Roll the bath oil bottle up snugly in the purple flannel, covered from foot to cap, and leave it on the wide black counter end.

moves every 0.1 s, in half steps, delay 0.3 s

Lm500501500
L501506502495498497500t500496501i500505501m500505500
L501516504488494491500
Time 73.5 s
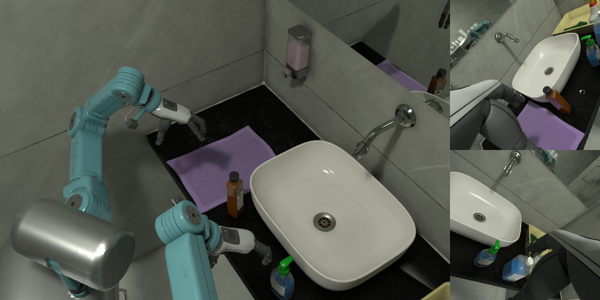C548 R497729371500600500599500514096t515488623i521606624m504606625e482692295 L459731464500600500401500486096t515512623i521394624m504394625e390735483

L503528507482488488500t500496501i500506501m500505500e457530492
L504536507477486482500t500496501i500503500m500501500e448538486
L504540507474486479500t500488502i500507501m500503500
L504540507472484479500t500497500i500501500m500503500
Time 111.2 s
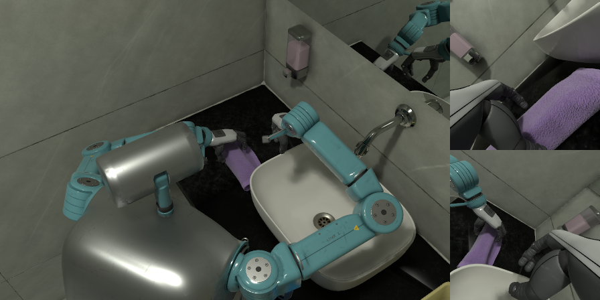C548 R528747471500600500484500599030t515524624i521569625m504570626e576726396 L493798508525596514416529453065t515494624i521415625m504412625e390774484

Lt500495500i500505500m500505500
Lt500495500i500505500m500505500
Lm500505500
Lt500495500i500505500m500505500
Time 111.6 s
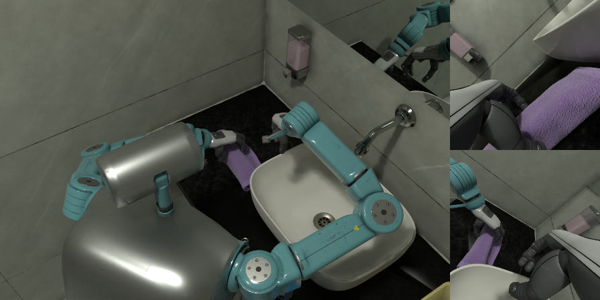C548 R528747471500600500484500599030t515524624i521569625m504570626e576726396 L493798508526596514417529453054t515489624i521420625m504419625e390774484

Lm500505500
Lt500495500i500505500m500506500
Lm500506500
Lt500495500i500505500m500506499
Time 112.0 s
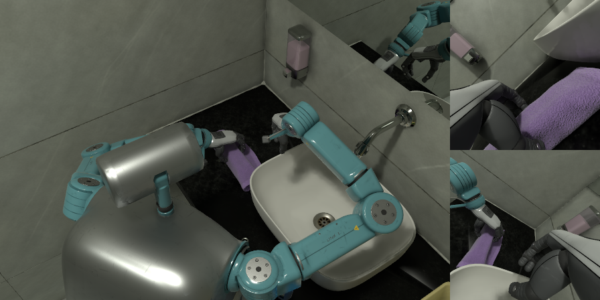C548 R528747471500600500484500599030t515524624i521569625m504570626e576726396 L493797508526596514417529453050t515487624i521422625m504423626e390774484

Lt500499500i500505500m500501499
L500502500500500502500i500505500
L500500500496500509500i500501500m500502500
L500498500490500516500t501488499i500507499m500505499
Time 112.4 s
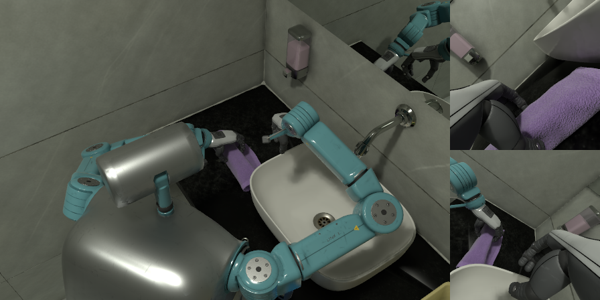C548 R528747471500600500484500599030t515524624i521569625m504570626e576726396 L493797508526596514417529453048t515488625i521424626m504425626e390774484

L501498502486500523500t501478497i500513497m500508498
L501496502485500529500t502471494i500518496m500511497
L501496502482500531500i499518495m500511497
L502496500482500533500t502472494i499518496
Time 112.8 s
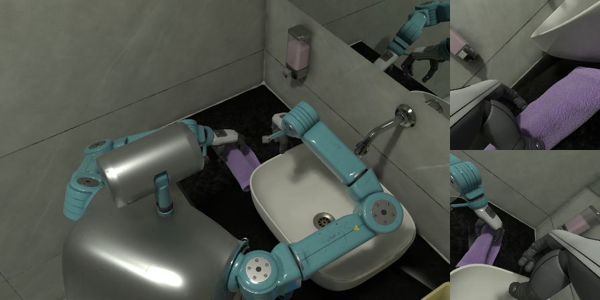C548 R528747471500600500484500599030t515524624i521569625m504570626e576726396 L493797508515599508414517452044t515485625i521426625m504426625e394771486

L504496501484500533500m501510498
L503496503484500531500t502471493i500518496m501510498
L503498503482500531500i500518496m501511498
L501500502482500531500t502470493m500511497
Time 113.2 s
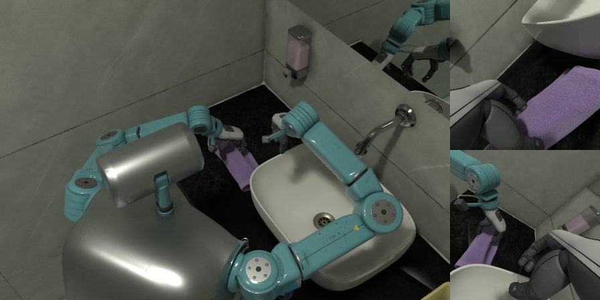C548 R528747471500600500484500599030t515524624i521569625m504570626e576726396 L493797507492600495413490451042t515485625i521427625m504428625e406764489

L502502500482500533500i499519496
L502502500484500533500i499519495
L504504501484500533500t502469492m500511497
L501506502482500531500
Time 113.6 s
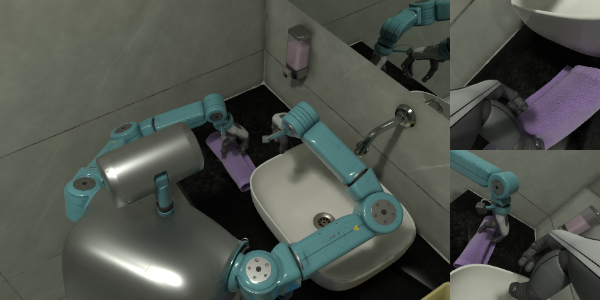C548 R528747471500600500484500599030t515524624i521569625m504570626e576726396 L492797507469594482418465454042t515485625i521428625m504428625e418758489

L501508502482500531500
L500510502485500529500m500511497
L500510500488500526500
L498508500491500520500
